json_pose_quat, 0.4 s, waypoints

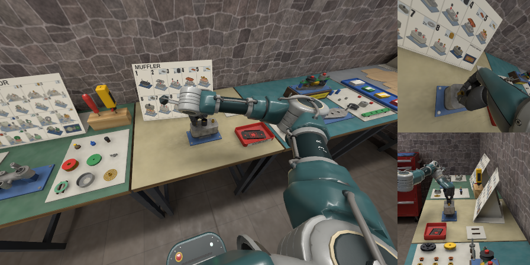R 559 -133 111, 1 0 -100, 86 -51 0, 1, tips 15 35 124, 16 58 126, 7 45 63, -10 43 56, -22 42 51. Base. Head -16 49. Camera 130 -25 546, 63 -18 -75, -28 -96 0
{"arm": {"position": [0.559, -0.133, 0.111], "rotation": [0.000, -0.868, -0.497, -0.003], "gripper": 0.001, "thumb": [0.015, 0.035, 0.124], "index": [0.016, 0.058, 0.126], "middle": [0.007, 0.045, 0.063], "ring": [-0.010, 0.043, 0.056], "little": [-0.022, 0.042, 0.051]}, "base": [0.000, 0.000, 0.000], "head": [-0.280, 0.849]}

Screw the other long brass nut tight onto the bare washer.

{"arm": {"position": [0.559, -0.132, 0.111], "rotation": [-0.001, -0.868, -0.497, 0.000], "gripper": 0.005, "thumb": [0.015, 0.032, 0.124], "index": [0.015, 0.061, 0.126], "middle": [0.007, 0.044, 0.063], "ring": [-0.010, 0.043, 0.055]}, "base": [0.000, 0.000, 0.001], "head": [-0.279, 0.848]}
